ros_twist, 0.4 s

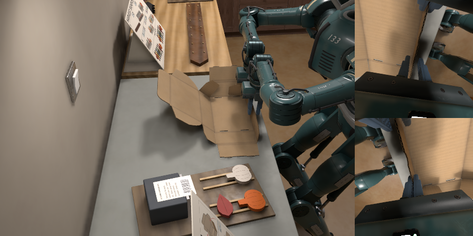R 361 -67 47, 4 0 -100, 100 1 4, 3. L 357 46 53, 6 -1 -100, -100 0 -6, 22. Base. Camera 606 1173 927, 3 -78 -62, -100 0 -5

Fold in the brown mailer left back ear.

right_twist: {linear: {x: 0.000, y: 0.000, z: 0.000}, angular: {x: 0.00, y: 0.00, z: 0.00}}
right_gripper: {position: 0.000}
left_twist: {linear: {x: 0.068, y: 0.106, z: 0.107}, angular: {x: -0.34, y: 0.01, z: -0.01}}
left_gripper: {position: 0.012}
cmd_vel: {linear: {x: 0.000, y: 0.000}, angular: {z: 0.000}}
